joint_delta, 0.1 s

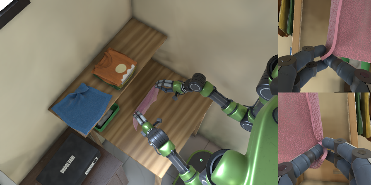R joints -4 -10 124 13 -79 -12, 567 -126 1082, 91 33 -23, 25 0 97, 0, tips 0 -10 146, 12 5 147, -12 5 149. L joints -12 -10 123 8 -77 -4, 564 87 1082, 92 -32 -23, -25 0 -97, 0, tips 0 6 145, 12 -6 147, -12 -1 145. Torso joints 735. Base. Camera 183 499 2493, 28 -34 -90, -81 -58 -4

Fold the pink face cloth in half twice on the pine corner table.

R501529463499522497501t500516493i500489495m500485493 L508529463502520488500t500486493i500512495m500508496 B500500500
